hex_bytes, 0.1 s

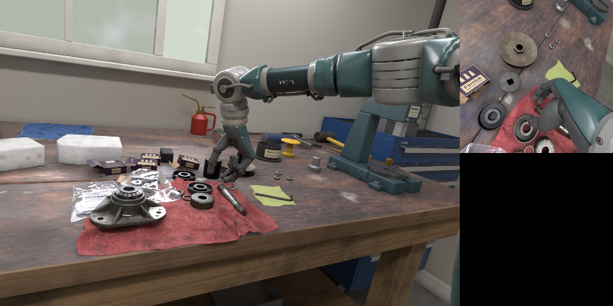R 10 245 704, -42 90 -8, 80 41 44, 31, tips 15 24 124, 24 70 125, 6 70 125, -10 40 66, -22 39 59. Camera 1147, 4 26 96, 99 -15 0

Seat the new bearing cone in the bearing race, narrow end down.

8028058097FB7F07D6AAD800800800800800800800800800800800800800800800
